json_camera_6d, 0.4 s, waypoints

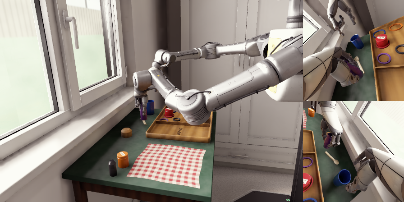R -12 -64 1395, 5 96 29, -91 16 -38, 48, tips 11 7 134, 16 95 136, 7 47 80, -11 44 71. L -43 60 1222, 4 96 29, 20 28 -94, 29, tips 15 -29 134, 26 -73 135, 7 -74 135, -11 -47 60. Base. Camera 1242, -5 -96 -29
{"right": {"position": [-0.012, -0.064, 1.395], "rotation": [0.406, 0.243, -0.881, -0.913, 0.161, -0.376], "gripper": 0.048, "thumb": [0.011, 0.007, 0.134], "index": [0.016, 0.095, 0.136], "middle": [0.007, 0.047, 0.080], "ring": [-0.011, 0.044, 0.071]}, "left": {"position": [-0.043, 0.060, 1.222], "rotation": [0.979, -0.101, 0.180, 0.201, 0.278, -0.939], "gripper": 0.029, "thumb": [0.015, -0.029, 0.134], "index": [0.026, -0.073, 0.135], "middle": [0.007, -0.074, 0.135], "ring": [-0.011, -0.047, 0.060]}, "base": [0.000, 0.000, 0.000]}

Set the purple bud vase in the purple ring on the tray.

{"right": {"position": [-0.012, -0.063, 1.394], "rotation": [0.406, 0.244, -0.881, -0.913, 0.161, -0.376], "gripper": 0.048, "thumb": [0.011, 0.006, 0.134], "index": [0.016, 0.095, 0.136], "middle": [0.007, 0.047, 0.079], "ring": [-0.011, 0.043, 0.071]}, "left": {"position": [0.039, 0.028, 1.245], "rotation": [0.993, -0.083, 0.087, 0.107, 0.282, -0.953], "gripper": 0.014, "thumb": [0.015, -0.042, 0.130], "index": [0.025, -0.065, 0.133], "middle": [0.007, -0.069, 0.133], "ring": [-0.011, -0.047, 0.060]}, "base": [0.000, 0.000, 0.000]}
